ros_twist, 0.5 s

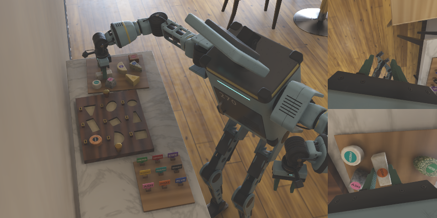R 276 -745 35, 0 0 -100, -42 -91 0, 33. L 328 391 182, 0 0 -100, 59 -80 0, 48. Base. Camera 1306 750 1441, -52 -52 -68, -72 70 1

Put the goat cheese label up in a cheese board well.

right_twist: {linear: {x: 0.111, y: 0.108, z: 0.117}, angular: {x: 0.00, y: 0.00, z: -0.58}}
right_gripper: {position: 0.025}
left_twist: {linear: {x: 0.000, y: 0.000, z: 0.000}, angular: {x: 0.00, y: 0.00, z: 0.00}}
left_gripper: {position: 0.048}
cmd_vel: {linear: {x: 0.000, y: 0.000}, angular: {z: 0.000}}
